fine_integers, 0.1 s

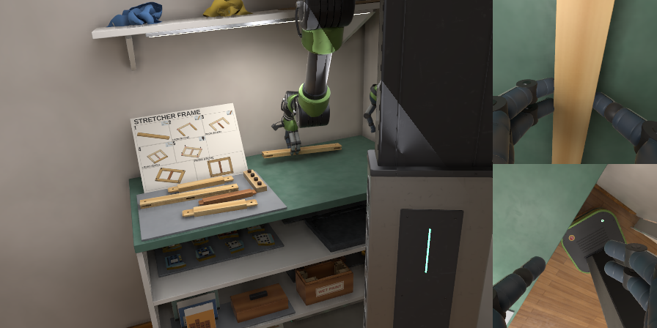R 384 42 220, -3 -7 -100, -41 -91 7, 59, tips 0 -39 145, 12 38 146, -12 38 146. L 655 389 44, -6 -3 -100, 89 46 -7, 32, tips 0 24 144, 12 -25 146, -12 -25 146. Base. Camera -980 188 662, 90 22 -38, 21 -97 -9
38381,4195,21997,30044,-6374,-173,5912,0,-3866,14539,1151,3756,14625,-1152,3756,14625,65550,38894,4398,-16125,-26541,932,3202,0,2384,14404,1152,-2511,14575,-1151,-2545,14620,0,0,0

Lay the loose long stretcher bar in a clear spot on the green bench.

35406,-2458,19850,30211,-5451,-151,5935,0,-3901,14541,1151,3735,14630,-1152,3735,14630,63972,36508,7582,-14962,-27238,975,1709,0,298,13613,1152,-742,14004,-1151,-661,14021,-7,7,0
